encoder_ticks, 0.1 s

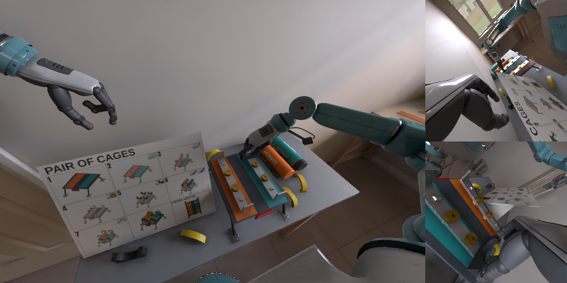R joints 62 77 -58 110 109 -56 -70, 459 -301 925, 29 1 -96, 5 100 3, 56, tips 15 -3 125, 15 89 128, 6 45 62. L joints 111 37 -78 82 121 -82 -38, 512 123 1132, 0 0 -100, -3 100 0, 19, tips 16 -22 124, 16 -70 125, 7 -43 74. Torso joints 270. Base. Head -21 43. Camera 159 -28 1330, 68 -26 -69, -35 -94 0
2749,2919,1393,3300,3283,1405,1252,56,15,-3,125,15,89,128,6,45,62,3309,2466,1163,2977,3421,1121,1611,19,16,-22,124,16,-70,125,7,-43,74,270,0,0,2048,1812,2541

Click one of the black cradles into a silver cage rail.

2752,2917,1396,3293,3289,1395,1251,41,17,36,124,17,60,127,6,45,62,3310,2465,1164,2976,3421,1120,1612,19,16,-22,124,16,-71,125,7,-43,74,270,0,0,2048,1812,2542
